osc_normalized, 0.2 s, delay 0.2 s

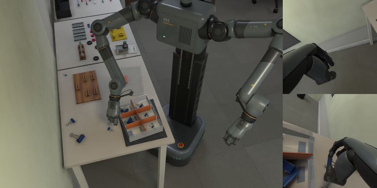R 551 -153 75, 2 -2 -100, 95 32 1, 10, tips 17 28 107, 25 64 109, 6 44 66, -13 41 59. L 462 470 261, -1 -1 -100, -96 28 1, 15, tips 17 -31 123, 25 -63 125, 6 -63 125, -13 -41 67. Base. Camera 1275 521 1383, -56 -37 -74, -53 85 -3

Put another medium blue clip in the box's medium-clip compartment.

[-0.329, 0.049, 0.002, -0.011, -0.008, -0.180, 0.88, 0.000, 0.000, 0.000, 0.000, 0.000, 0.000, 0.000, 0.000, 0.000, 0.000, 0.000, 0.000, 0.000, 0.000, 0.000, 0.000, 0.000, 0.000, 0.68, 0.000, 0.000, 0.000, 0.000, 0.000, 0.000, 0.000, 0.000, 0.000, 0.000, 0.000, 0.000, 0.000, 0.000, 0.000]
